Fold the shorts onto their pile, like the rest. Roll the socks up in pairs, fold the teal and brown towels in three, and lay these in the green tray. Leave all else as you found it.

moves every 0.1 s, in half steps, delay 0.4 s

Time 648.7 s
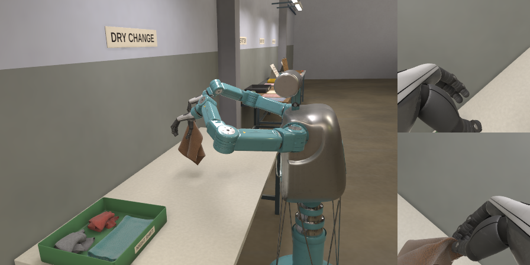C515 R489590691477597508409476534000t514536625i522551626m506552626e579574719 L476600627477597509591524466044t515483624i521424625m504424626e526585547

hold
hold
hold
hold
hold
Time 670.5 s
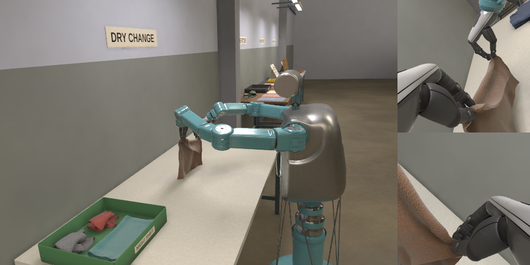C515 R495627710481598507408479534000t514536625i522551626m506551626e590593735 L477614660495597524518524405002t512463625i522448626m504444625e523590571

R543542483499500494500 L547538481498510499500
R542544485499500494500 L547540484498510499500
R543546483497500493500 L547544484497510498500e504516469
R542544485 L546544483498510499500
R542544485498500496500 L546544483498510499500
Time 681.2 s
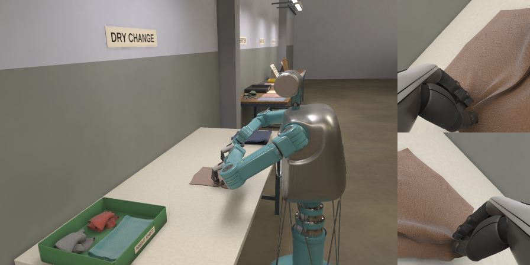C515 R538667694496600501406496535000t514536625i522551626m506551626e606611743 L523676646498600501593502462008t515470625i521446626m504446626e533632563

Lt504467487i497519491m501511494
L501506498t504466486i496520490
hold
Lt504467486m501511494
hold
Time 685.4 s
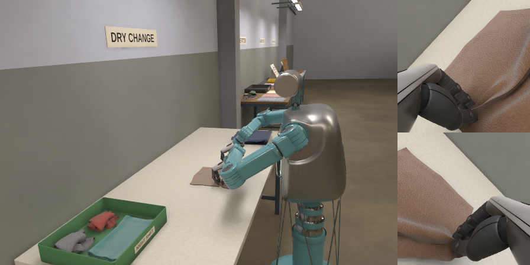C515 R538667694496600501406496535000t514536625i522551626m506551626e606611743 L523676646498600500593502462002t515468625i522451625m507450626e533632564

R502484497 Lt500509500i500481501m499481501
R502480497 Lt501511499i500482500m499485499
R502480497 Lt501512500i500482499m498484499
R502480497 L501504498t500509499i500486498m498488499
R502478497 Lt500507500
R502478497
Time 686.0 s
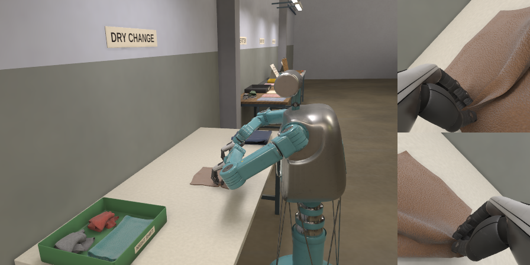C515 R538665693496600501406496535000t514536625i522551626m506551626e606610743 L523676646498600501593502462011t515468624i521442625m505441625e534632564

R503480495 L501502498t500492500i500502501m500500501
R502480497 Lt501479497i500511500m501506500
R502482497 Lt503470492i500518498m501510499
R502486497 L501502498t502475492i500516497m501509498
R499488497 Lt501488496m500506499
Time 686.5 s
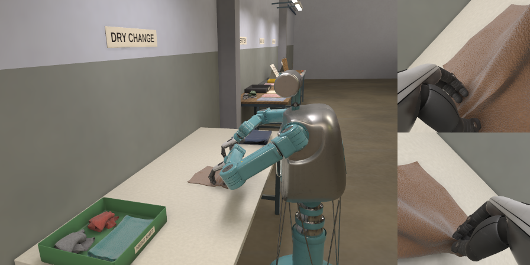C515 R539659692496600501406496535000t514536625i522551626m506551626e606608744 L523676646498600501593502462042t515480624i521423624m503424624e534632564

R501492498 Lt500500501i500503500
R500496500 Lt499504502i500501501m500500501
Lt499506503i500500501
Lt499506503i500499501
L500502500t499505502m500500501
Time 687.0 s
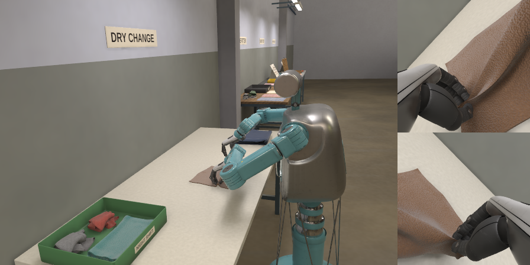C515 R539655691496600501406496535000t514536625i522551626m506551626e605606744 L523677646498600501593502462006t517456619i521436623m504433623e534632563

Lt499504502i500498501
hold
Lt500503501
hold
L500502500t500505501i500497500m500498501
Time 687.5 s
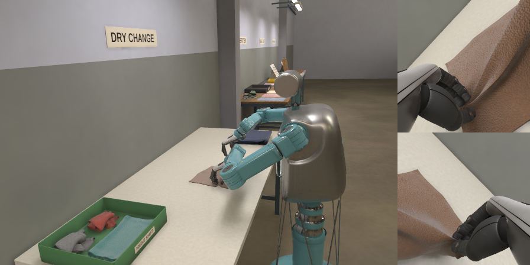C515 R539654691496600501406496535000t514536625i522551626m506551626e605606744 L523676646498600501593502462012t516462622i521436625m504434624e534632563

L501500498t500513501i500491500m500492501
Lt500519501i500487501m500488501
L501500498t499518500i500488500m500489500
Lt499515500i500492500m500491500
Lt499510500i499495500m500494500
L498502499t500507500i499497500
hold
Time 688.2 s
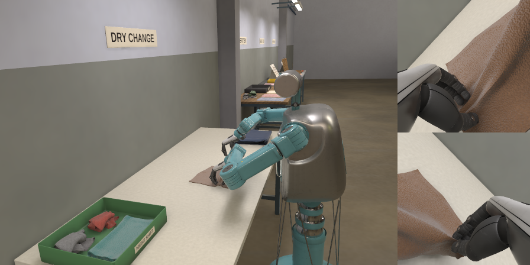C515 R539654691496600501406496535000t514536625i522551626m506551626e605606744 L524676645498600501593502462027t516471624i521429625m504430625e534632563

Lt500501500i500498500m500498500
Lt500491500i500504500m500502500
Lt501482498i500510499m500505499
Lt502475496i500515498m500508499
Lt501479496i500513498m500508499
Lt500491498i500507499m500506499
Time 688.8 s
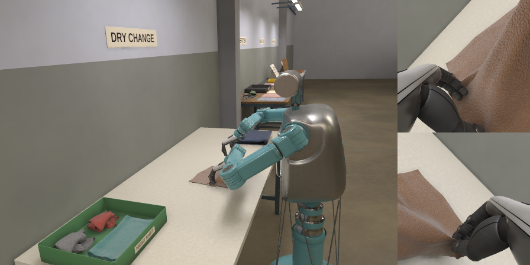C515 R539654691496600501406496535000t514536625i522551626m506551626e605606744 L524676645498600501593502462057t515490624i521418625m504418625e534632563

Lt499501501i500502500m500504500
Lt499506502i500499501
Lt499506502i500498501
Lm500501501
Lt500503501
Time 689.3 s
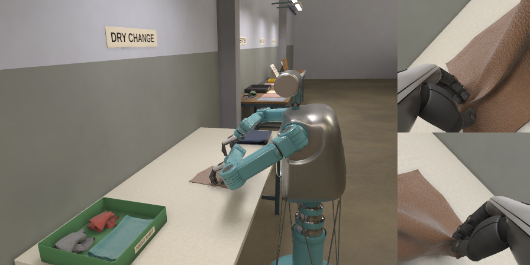C515 R539654691496600501406496535000t514536625i522551626m506551626e605606744 L524676645498600500593502462018t516464621i521434624m505428624e534632563

Lt500503501i500499501
L500496500t500503501
L502492501
L501492503
L501492503
L501492503t500503500i500499500
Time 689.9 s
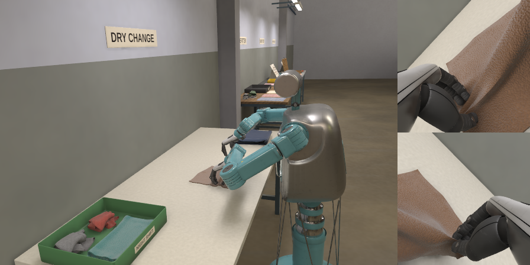C515 R539654691496600501406496535000t514536625i522551626m506551626e605606744 L524676645498600501593502462025t515471623i521432625m505430625e534632563

L501492503t500509500i500493500m500494500
L501492503t500512500i500490500m500490500
L502492501
hold
L500498500
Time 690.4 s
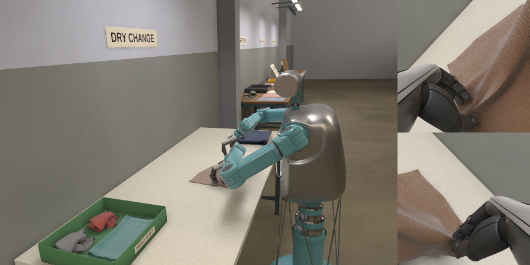C515 R539654691496600501406496535000t514536625i522551626m506551626e605606744 L524674646498600501593502462028t515474624i521431625m505430625e533632564

hold
hold
L502500504500498500500t500502500i500498500m500499500
L505500506t500507500i500493500m500494500
L507500507502496501500t500510500i500490500m500491500
L507502507
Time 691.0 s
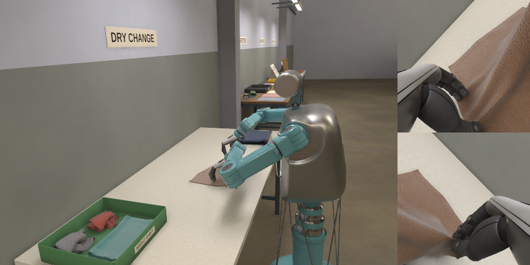C515 R539654691496600501406496535000t514536625i522551626m506551626e605606744 L524673646498600501593502462049t515485624i521421625m505420625e533631564

L509504508500498500500
L507506507
L505510503
L502512501
L502512501
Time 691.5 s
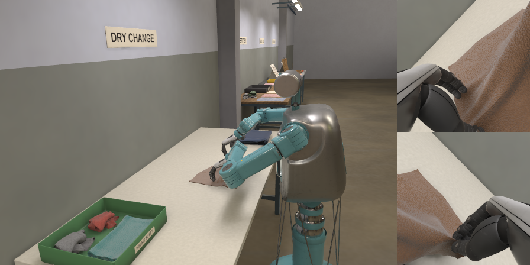C515 R539654691496600501406496535000t514536625i522551626m506551626e605606744 L525673647498600501593503464067t515494624i521412626m504412625e533632566

L502510501
L500506500
hold
hold
hold
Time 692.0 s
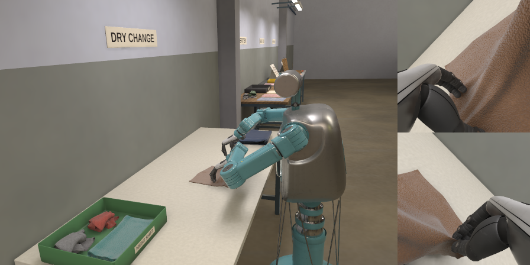C515 R539654691496600501406496535000t514536625i522551626m506551626e605606744 L526675649498600501594502465069t515496624i521411625m504411625e534633568

L500500500500498500500t500493500i500505500m500505500
hold
Lt500493500m500505500
Lt500496500i500505500m500505500
Lt500494500m500502500
Lt501483498i500511499m500505499
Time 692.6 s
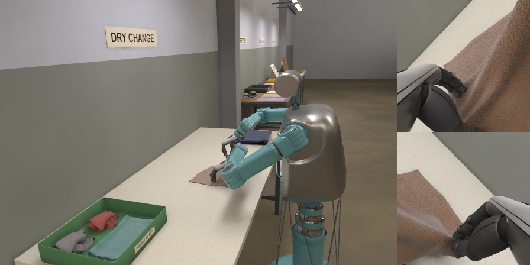C515 R539654691496600501406496535000t514536625i522551626m506551626e605606744 L526676649498600501594502465069t515496624i521411625m504411625e535634568

Lt502473495i500517497m500509498
Lt501481497i500513498m500509499
Lt500493499m500507500
Lt499502502i500501501m500504501
Lt499505502i500499501m500503500
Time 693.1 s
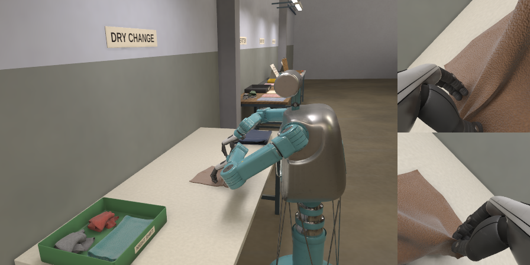C515 R539654691496600501406496535000t515536625i522551626m506551626e605606744 L526676649498600501594502465048t515483624i521421625m505419625e535634568

Li500499501m500502500
Lt500503501m500502500
Lt500503501i500499501
Lt500501501i500500501
L498500499t500496499i500503499m500502500
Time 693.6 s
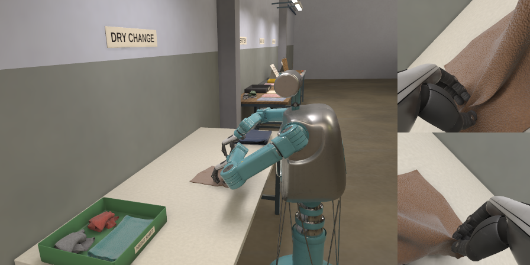C515 R539654691496600501406496535000t515536625i522551626m506551626e605606744 L526676649498600501594502465022t516469623i521433624m505430624e535634568

L498498499500502500500t500496499i500503499
Lt500498500
Lt500502501i500499501
Lt500503501
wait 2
Lm499500501
Lt500501500
hold
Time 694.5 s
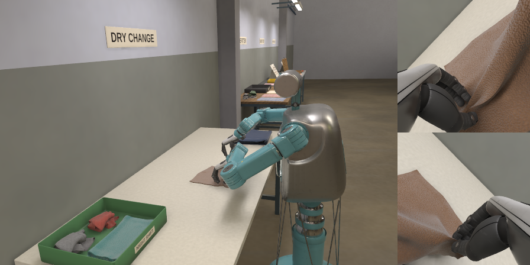C515 R539654691496600501406496535000t515536625i522551626m506551626e605606744 L526676648498600501593502465022t516470624i521434625m505433624e534634567

hold
hold
L500502500
L500504500
L500504500
L500504500
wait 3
L500504500t500495499i500503499m501502499
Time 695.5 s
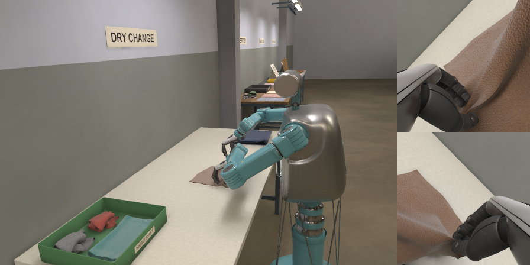C515 R539654691496600501406496535000t515536625i522551626m506551626e605606744 L526676648498600501593502465023t515471624i521434625m504433625e535634567

Lt501485496i500510497m501505498
L500504500t502476492i500515495m501508497
Lt502478491i500514495m500508497
L500502500t502483493i499512496m500506498
L500504500m500505499
Lt502483493i499513496m500505499
Lt502482492m500506498
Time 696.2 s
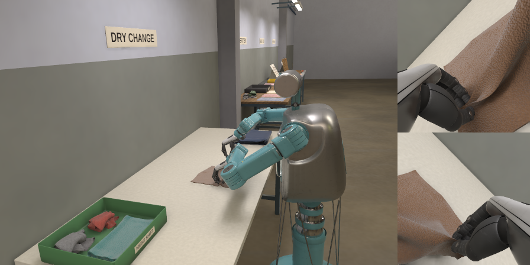C515 R539654691496600501406496535000t515536625i522551626m506551626e605606744 L526677648498600501594502465005t516460621i521441623m505439623e535634567

Lt502481492i500514495m500506498
hold
Li499515495
Lt502480491m500506498
L500506500i499515494m500507498
L498504499i500515494
L498504499498500499500t503479491i500516494
hold
Lt502478491m500507498
L499506502m500507497
Lt502477490i498516493
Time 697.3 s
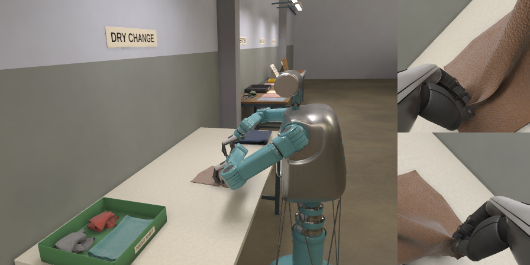C515 R539654691496600501406496535000t515536625i522551626m506551626e605606744 L526677649498600501593503465002t516460622i521442624m504442624e535634567

L498504499i498517493m501507497
L498504499
hold
hold
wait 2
Lm500507497
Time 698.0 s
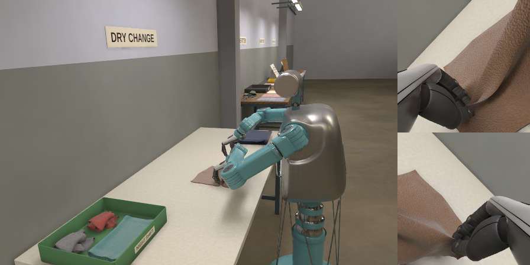C515 R539654691496600501406496535000t515536625i522551626m506551626e605606744 L526676649498600501593502465002t515460623i519442625m504443624e535634567

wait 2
L499494497
R501498503 L498484496
R501494503 L495474497499500502500
R501492503498500499500 L494468498
R499492504 L496464499
R499492504 L494462498
R499490504 L492460497
R497488505 L492458497
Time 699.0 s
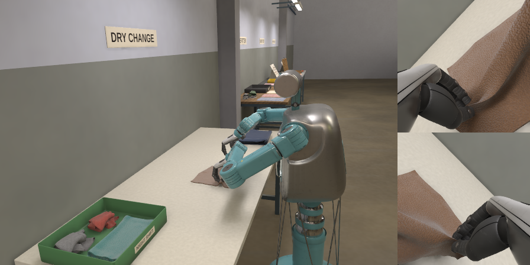C515 R540653692497600501406496535000t515536625i522551626m506551626e605606744 L525673648498600500593502465002t515460623i519442625m504443624e534633567

R494486505e501484503 L491456499i501518493
R493484507 L488454499501500503500
R492480509 L487456498m501508497e488472504
R490480508 L486456500t502476489
R488478507 L484456501
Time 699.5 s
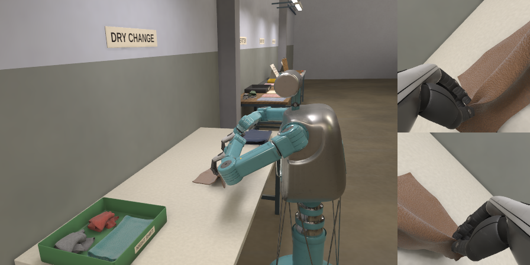C515 R539651693497600501406497535000t515536625i522551626m506551626e606604744 L523662648498600500593502464002t515460623i519442625m504443624e532629568

R487476505501500503500 L485456504502500501500t502475489
R487476505502500504500 L485456504502500504500
R484474506502500504500 L482458505i497518492m500508496
R482472505502500504500 L481460504501500503500
R481470506 L481462506502500504500
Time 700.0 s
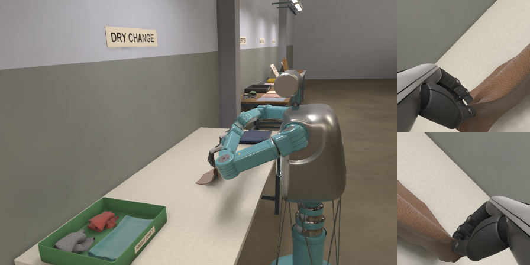C515 R536645695497600501406497535000t515536625i522551626m506551626e606601745 L519650648496600501593504465002t517460623i523443625m505444625e529622569

R483472508501500503500 L481464506
R483472508501500506500 L481466506501500503500
R484472506 L481468506499500504500
R484472506501500503500 L481472506501500506500
R484476506 L484476506e493480503
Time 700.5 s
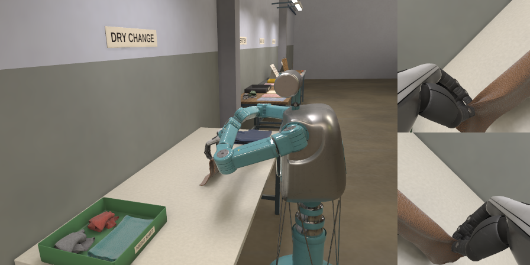C515 R532638696494600502407493535000t515536625i522551626m506551626e604598744 L515639649493600502593507465001t515460623i520442625m505444625e527617571

R487478505501500503500 L485478504
hold
R497496501
L500500500
hold
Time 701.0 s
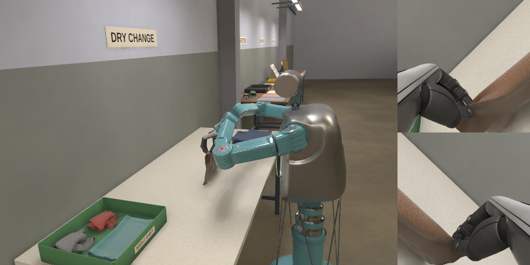C515 R527631698491600503407491535000t515536625i522551626m506551626e603595744 L510632651491600503593510465001t515459623i520442625m505444625e526612573

hold
hold
hold
hold
hold
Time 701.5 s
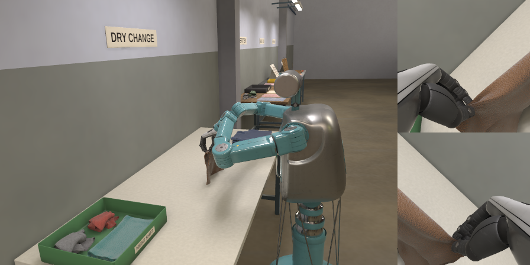C515 R527630698490599503407490535000t515536625i522551626m506551626e602595743 L509631651490600503593510465001t515459623i520442625m505444625e525610573

hold
hold
hold
hold
hold
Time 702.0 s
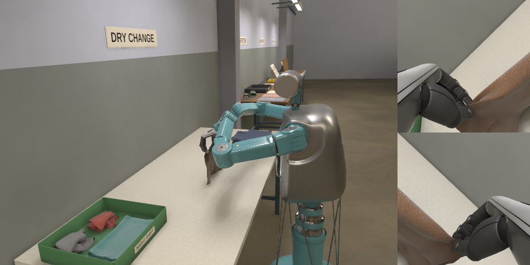C515 R527630698490599503407490535000t515536625i522551626m506551626e602595743 L509631651490599503593510465001t515459623i520442625m505444625e525610573

hold
hold
hold
hold
hold
